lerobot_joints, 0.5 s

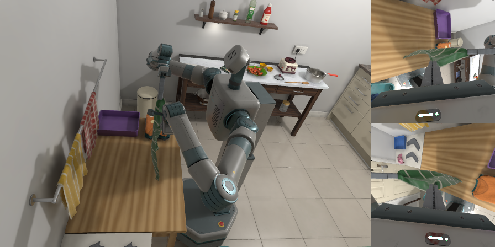R joints 76 47 -35 139 107 -91 -79, 412 -122 450, 14 58 -80, -9 -80 -59, 3. L joints 101 56 -73 130 119 -70 72, 437 118 453, 1 -59 -80, -9 -80 59, 2. Torso joints 787. Base. Camera 639 980 1238, -26 -72 -65, -96 23 13
{"right_j1.pos": 75.6, "right_j2.pos": 46.5, "right_j3.pos": -35.3, "right_j4.pos": 138.8, "right_j5.pos": 107.3, "right_j6.pos": -90.8, "right_j7.pos": -79.3, "right_grip.pos": 2, "left_j1.pos": 100.8, "left_j2.pos": 56.0, "left_j3.pos": -73.2, "left_j4.pos": 129.5, "left_j5.pos": 118.8, "left_j6.pos": -69.7, "left_j7.pos": 72.2, "left_grip.pos": 1, "t1.pos": 786.6, "forward.pos": 0.0, "left.pos": 0.0, "turn_left.pos": 0.0}

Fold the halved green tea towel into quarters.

{"right_j1.pos": 67.2, "right_j2.pos": 47.5, "right_j3.pos": -38.2, "right_j4.pos": 134.4, "right_j5.pos": 94.3, "right_j6.pos": -89.1, "right_j7.pos": -89.8, "right_grip.pos": 0, "left_j1.pos": 96.3, "left_j2.pos": 54.1, "left_j3.pos": -78.8, "left_j4.pos": 125.0, "left_j5.pos": 107.5, "left_j6.pos": -64.7, "left_j7.pos": 68.6, "left_grip.pos": 0, "t1.pos": 786.1, "forward.pos": 0.1, "left.pos": 0.2, "turn_left.pos": 0.0}
